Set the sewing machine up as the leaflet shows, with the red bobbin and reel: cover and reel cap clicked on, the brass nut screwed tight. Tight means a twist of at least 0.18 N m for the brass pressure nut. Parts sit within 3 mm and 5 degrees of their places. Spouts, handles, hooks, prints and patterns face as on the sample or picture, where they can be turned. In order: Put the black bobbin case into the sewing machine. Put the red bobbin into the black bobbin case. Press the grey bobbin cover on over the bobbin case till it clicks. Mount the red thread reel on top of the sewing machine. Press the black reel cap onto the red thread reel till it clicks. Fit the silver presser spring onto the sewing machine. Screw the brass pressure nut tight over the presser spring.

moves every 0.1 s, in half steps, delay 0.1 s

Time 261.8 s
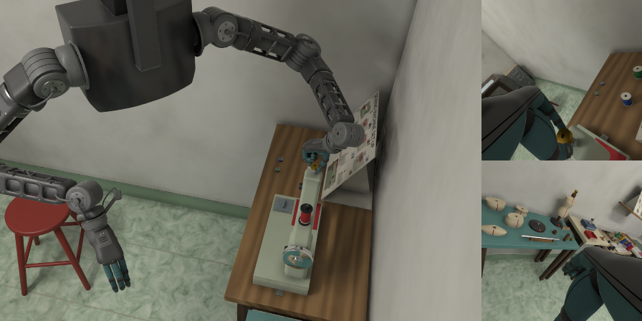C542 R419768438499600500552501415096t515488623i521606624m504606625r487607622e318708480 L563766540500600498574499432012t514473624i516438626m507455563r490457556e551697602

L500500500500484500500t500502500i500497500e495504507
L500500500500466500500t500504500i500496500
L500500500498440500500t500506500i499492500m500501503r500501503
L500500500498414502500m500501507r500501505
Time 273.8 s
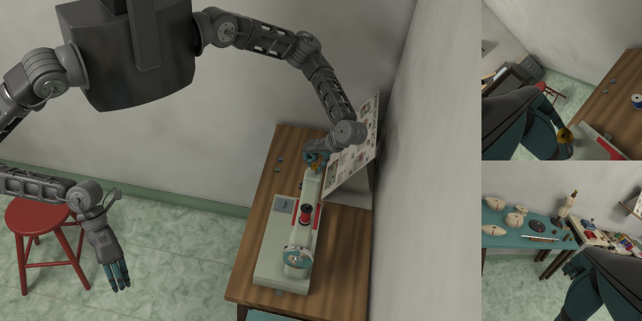C542 R419768438499600500552501415096t515488623i521606624m504606625r487607622e318708480 L563766540500600498579498439012t515473624i515437625m507455563r490457556e552695603

L500500502500516500500t499500500i500501500r500500499
L500500500500488500500t499503500i500498500e502492502
L500500500500468500500t500504500i500496500
L500500500500442502500t500505500i500493500m500501503r500501503
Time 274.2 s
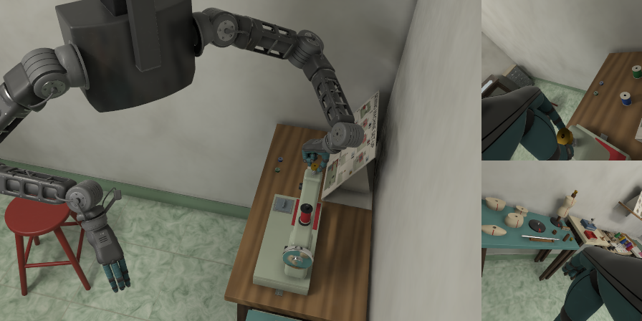C542 R419768438499600500552501415096t515488623i521606624m504606625r487607622e318708480 L563766540501600498575498434015t514475624i515435625m507455563r490457556e553693601

L500500500498414502500t501503500m500501506r500501505
L500500498498396502500m500500506r500501506
L502498500498390502500m499500506r500501506
L502500498497390505500i500499500m499501505r500501505
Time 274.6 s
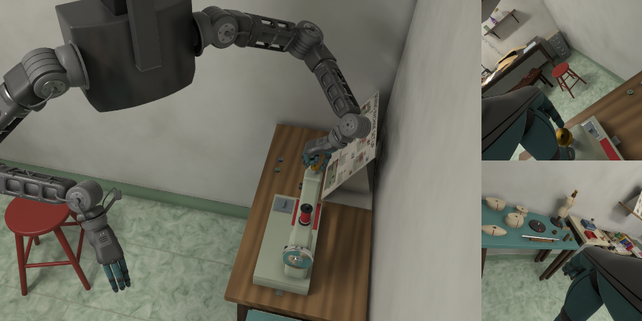C542 R419768438499600500552501415096t515488623i521606624m504606625r487607622e318708480 L563766540501600499599499487021t515479624i515429625m507455569r490458561e553688607

L501498496497392505500
Re500500500 L499498494496394503500t500499500m500500502r500501502e522338496
L501500494498394502500
L506500501498400500500m500500501
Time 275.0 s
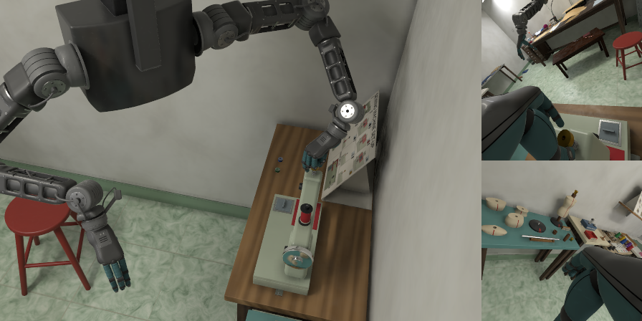C542 R419768438499600500552501415096t515488623i521606624m504606625r487607622e318708480 L562766539500600498582501557021t515478624i515428625m506457573r490460566e555665612

L503502504498414502500
L503500504498424502500
L502500502498428502500
L500502502500428500500
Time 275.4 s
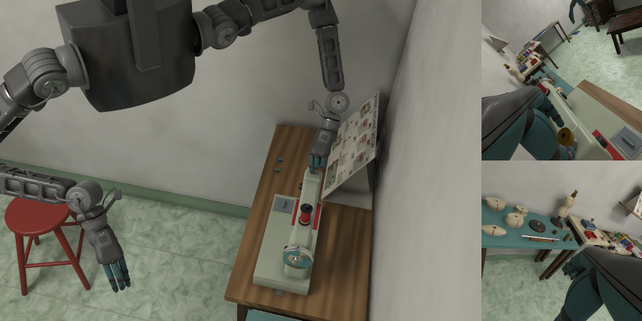C542 R419768438499600500552501415096t515488623i521606624m504606625r487607622e318708480 L563766539500600498536502593021t515478624i515428625m506457574r490460566e555648611

L498500498498426500500
L500500500498426502500
L500500500498428502500
L500500500500430500500
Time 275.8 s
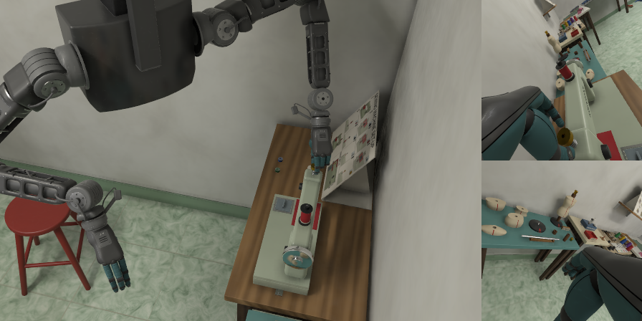C542 R419768438499600500552501415096t515488623i521606624m504606625r487607622e318708480 L563766539500600498486502599021t515478624i515428625m506457574r490460566e551648618

L500500500500438500500t500499500i500501500
L502500500500450500500t500493499i500507499m500500499r500500499e518476464
L504500501498460500500t500498500i500502500m500499500r500499500e520476454
L502498502498466500500t500493499i500507499m500500499r500500499e522472441
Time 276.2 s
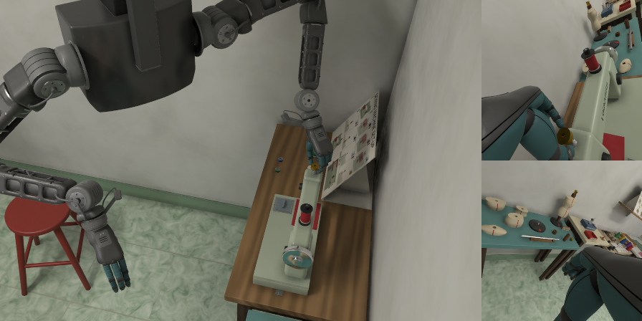C542 R419768438499600500552501415096t515488623i521606624m504606625r487607622e318708480 L563766540501600499448502586016t515475624i515431625m506457573r490460566e553645614

L502498500500466500500t500503501i500498501m500500501r500500501e525466424
L502498500500466500500e526460398
L502500500500466500500t500504501e524456365
L498502498500472502500t500501500e516456343
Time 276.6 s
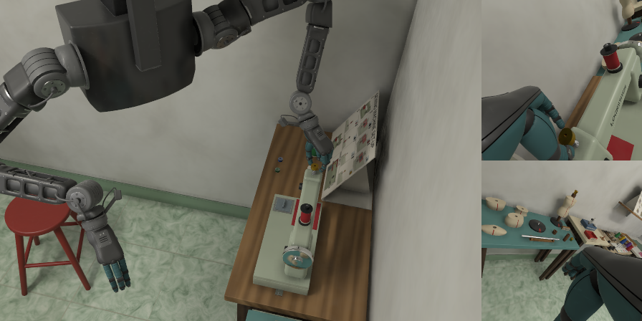C542 R419768438499600500552501415096t515488623i521606624m504606625r487607622e318708480 L564766540501600498430502571018t515477625i516430626m506457574r490460566e557638600

L498500500500476502500e499460317
L498502500498478502500e482474302
L498502502496480503500e469490319
L498502500496486503500e472500381
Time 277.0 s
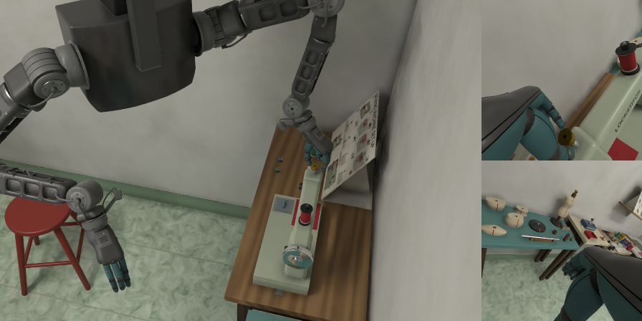C542 R419768438499600500552501415096t515488623i521606624m504606625r487607622e318708480 L564766540501600498419502558019t515477625i516430626m506457574r490460566e558631565

hold
hold
hold
hold
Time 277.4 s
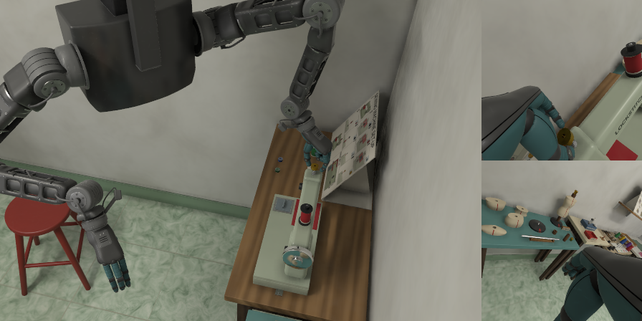C542 R419768438499600500552501415096t515488623i521606624m504606625r487607622e318708480 L564766540500600497416502554019t515477625i516430626m506457574r490460566e555631550

hold
L498500500t500497500i500504500
Lt500494500i500506500
Lt500494500i500507500
Lt500495500i500507500
Lt500500499i500507500
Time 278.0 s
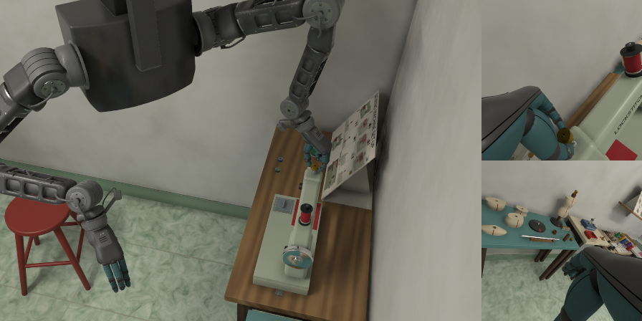C542 R419768438499600500552501415096t515488623i521606624m504606625r487607622e318708480 L563766540500600497416502554013t515474625i516434626m506457574r490460566e555631550

L500500500t500493498i500508498r500500499
Lt502480494i503519493m500500497r500500497
L498500500502502500500t503468488i506529486
L498500498504512497500t504466486i507532484m500500497r500500497e501498508
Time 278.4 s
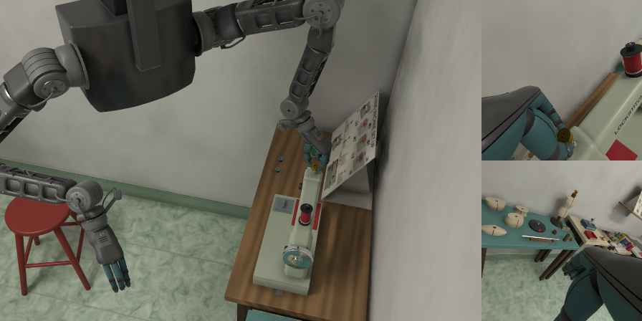C542 R419768438499600500552501415096t515488623i521606624m504606625r487607622e318708480 L564766540500600497416502554009t515472624i515438626m506456573r490460564e555631550

L497500496502526498500t504465485i507533483m500500497r500500497e511498537
L497500496502550500500m500500497r500500497e521496580
L497500496500568500500m500500497r500500497e522496610
L497500496500578498500t504466486m500500497r500499497e516498621
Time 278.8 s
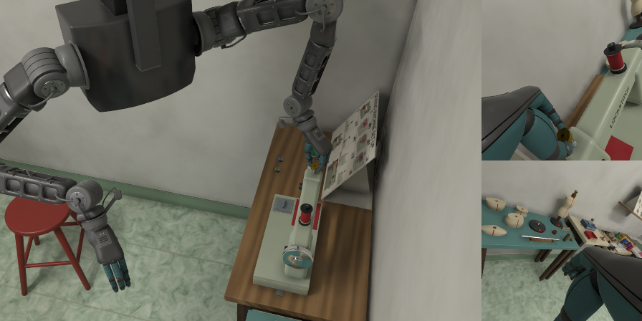C542 R419768438499600500552501415096t515488623i521606624m504606625r487607622e318708480 L563766540500600499431501573009t515471624i515439626m506456569r490460561e556630557

L495500497500580498500
L495500497500580498500m500500497r500499498
L496500499500580498500e502502522
L496500499500580498500m500500497r500499498
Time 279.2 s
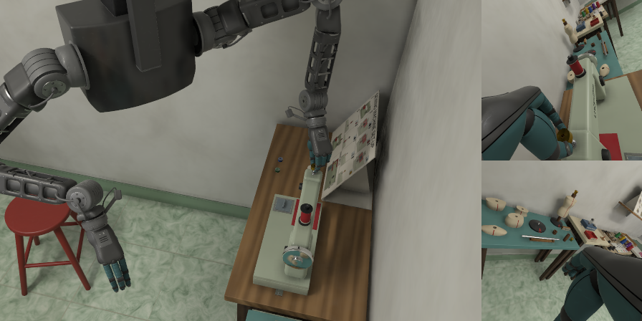C542 R419768438499600500552501415096t515488623i521606624m504606625r487607622e318708480 L563766540501600498479502598009t514471624i515439626m506456566r490459558e559630575

L496500499502578500500e501504473
L496500499502564500500e502506477
L494500499500546500500m500499499r500499499e501506486
L494500501500526500500
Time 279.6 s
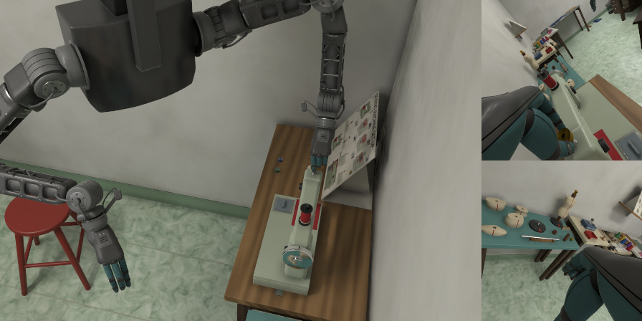C542 R419768438499600500552501415096t515488623i521606624m504606625r487607622e318708480 L563766540501600499526501596009t517472624i515439626m506456563r490458556e559631573

hold
hold
hold
L494500501500510502500e501502506
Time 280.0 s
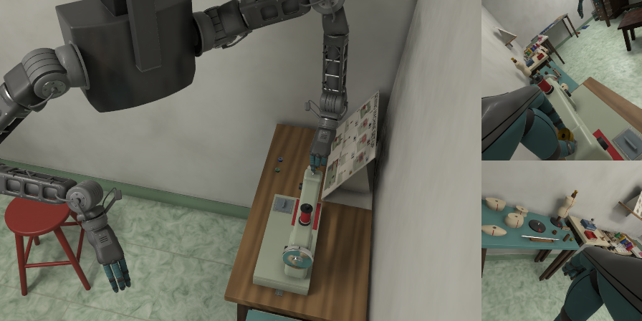C542 R419768438499600500552501415096t515488623i521606624m504606625r487607622e318708480 L563766540501600499534501594009t518471624i515439626m506455563r490457555e559631572

L494500501500520502500t500465485e503506506
L494500501500534500500e502504500
L492500501500544500500e503508491
L492500501500552500500e504512487
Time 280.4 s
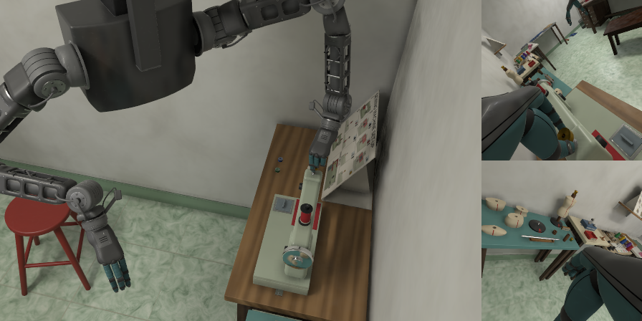C542 R419768438499600500552501415096t515488623i521606624m504606625r487607622e318708480 L563766539501600498548501588009t518471624i515439626m506455563r490457555e559632572

L494500503500554500500e504510489
L494500503500554500500t498466485e504512489
L492500503500550500500e503512493
L493500505502542500500t495466486e503512495
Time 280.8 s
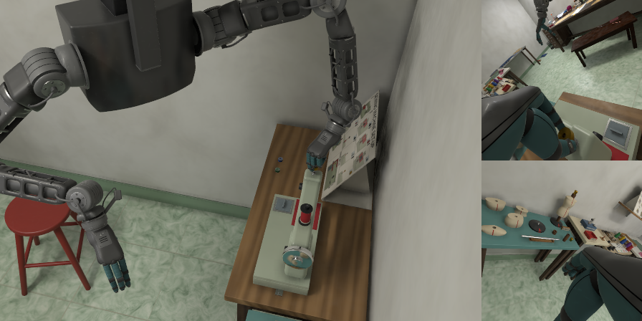C542 R419768438499600500552501415096t515488623i521606624m504606625r487607622e318708480 L563766539501600498575500566009t521471624i515439626m506455563r490457555e560634571

L493500505502532502500
Lt493466486
L493500505500508502500
Lt492466485i507534482
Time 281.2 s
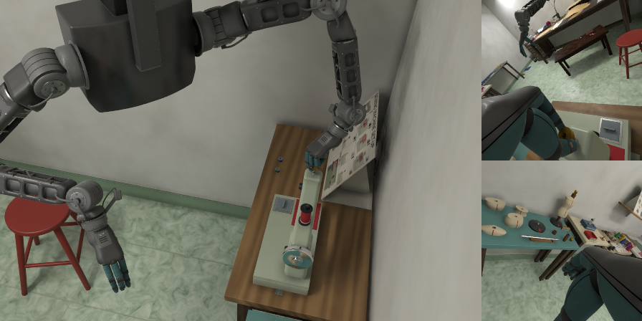C542 R419768438499600500552501415096t515488623i521606624m504606625r487607622e318708480 L563766539501600498585500552009t522471624i515439626m506455563r490457555e560635569

hold
Lt491466485
Lt494482494i503519493
Lt501500500i500501500
Lt500502500i500498500
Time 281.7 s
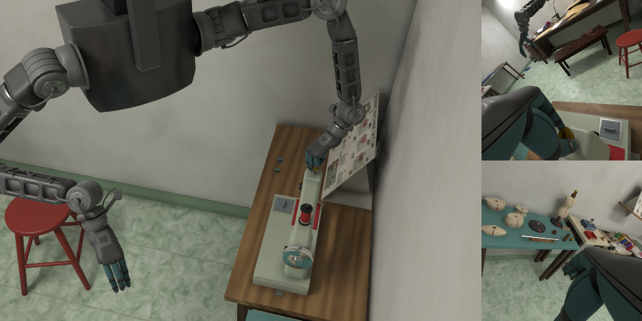C542 R419768438499600500552501415096t515488623i521606624m504606625r487607622e318708480 L563766539501600498586500552010t522471624i515438626m506455563r490457555e560635569

Lt500504500i500496500
Lt498508499i500491499m500500502r500501503
Lt496506500m500503504r500501505
Lt495503500i500495500m500500506r500501505
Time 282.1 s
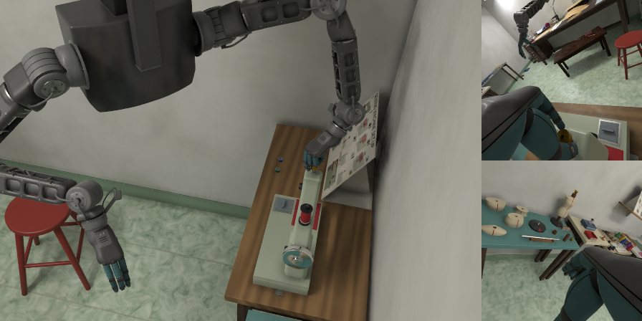C542 R419768438499600500552501415096t515488623i521606624m504606625r487607622e318708480 L563766540501600498586500551020t521477624i515431626m506455564r490458557e560635569

Lt496499500i500499500m500500506r500501505
Lt497499500m500500506r500501505
Li500501500m500500505r500501504
Lm500500502r500501503
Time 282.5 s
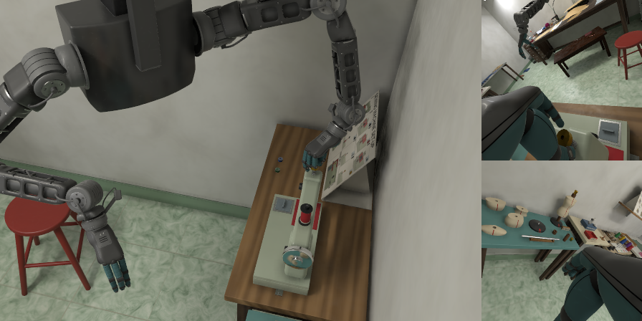C542 R419768438499600500552501415096t515488623i521606624m504606625r487607622e318708480 L563766540501600498586500551021t516478624i515428625m507456571r490459563e560635569

Lm500500502
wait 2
L500490500
L500480502
L497470507
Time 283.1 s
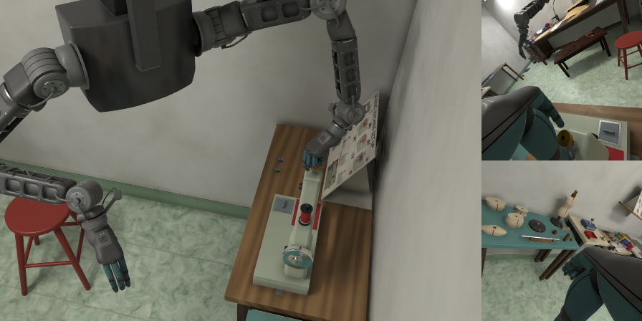C542 R419768438499600500552501415096t515488623i521606624m504606625r487607622e318708480 L562765540501600498586500551021t515478624i515428626m507457574r490460566e560635569

L492468512
L484472513
L484476513
L485470509
